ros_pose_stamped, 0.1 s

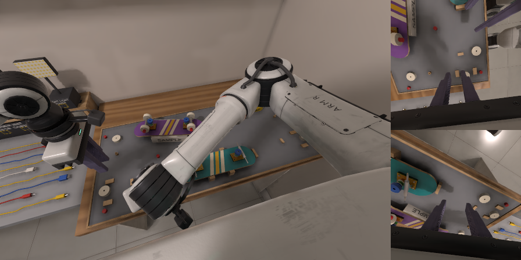R 325 56 894, 42 15 -90, -33 94 0, 52. L 400 200 945, 0 0 -100, -100 0 0, 26. Base. Camera 142 -21 1349, 59 -17 -79, -28 -96 0
right_pose: {position: {x: 0.3252, y: 0.0564, z: 0.8937}, orientation: {x: -0.163, y: 0.960, z: 0.039, w: 0.225}}
right_gripper: {position: 0.0519}
left_pose: {position: {x: 0.3997, y: 0.2004, z: 0.9451}, orientation: {x: -0.708, y: 0.707, z: 0.001, w: 0.001}}
left_gripper: {position: 0.0259}
base: {forward: 0.0000, left: 0.0000, turn_left: 0.000}

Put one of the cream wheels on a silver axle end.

right_pose: {position: {x: 0.3212, y: 0.0808, z: 0.8885}, orientation: {x: -0.276, y: 0.923, z: 0.079, w: 0.256}}
left_pose: {position: {x: 0.3997, y: 0.2003, z: 0.9452}, orientation: {x: -0.708, y: 0.707, z: 0.001, w: 0.001}}
base: {forward: -0.0002, left: 0.0000, turn_left: 0.000}
